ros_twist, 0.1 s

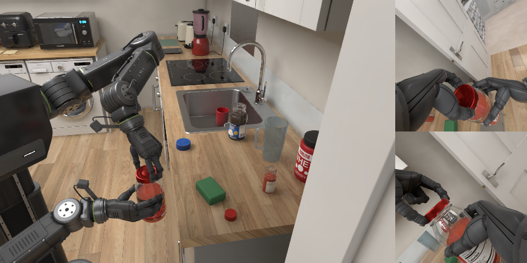R 440 197 156, 7 100 0, 100 -7 0, 69, tips 12 -3 105, 17 79 105, 3 79 105, -11 79 102, -23 76 91. L 439 196 224, -1 0 -100, -99 11 1, 52, tips 14 -8 105, 19 -72 106, 5 -73 105, -9 -36 47, -18 -35 43. Camera 875 -180 680, -50 70 -51, 81 58 0

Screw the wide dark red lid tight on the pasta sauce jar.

right_twist: {linear: {x: -0.001, y: -0.003, z: 0.005}, angular: {x: 0.04, y: 0.02, z: 0.72}}
right_gripper: {position: 0.054}
right_thumb: {thumb_x: 0.000, thumb_y: 0.000, thumb_z: 0.000}
right_index: {index_x: 0.000, index_y: 0.000, index_z: 0.000}
right_middle: {middle_x: 0.000, middle_y: 0.000, middle_z: 0.000}
right_ring: {ring_x: 0.000, ring_y: 0.000, ring_z: 0.000}
right_little: {little_x: 0.000, little_y: 0.000, little_z: 0.000}
left_twist: {linear: {x: -0.005, y: 0.002, z: 0.000}, angular: {x: -0.03, y: 0.00, z: -1.77}}
left_gripper: {position: 0.037}
left_thumb: {thumb_x: 0.000, thumb_y: 0.000, thumb_z: 0.000}
left_index: {index_x: 0.000, index_y: 0.000, index_z: 0.000}
left_middle: {middle_x: 0.000, middle_y: 0.000, middle_z: 0.000}
left_ring: {ring_x: 0.000, ring_y: 0.000, ring_z: 0.000}
left_little: {little_x: 0.000, little_y: 0.000, little_z: 0.000}
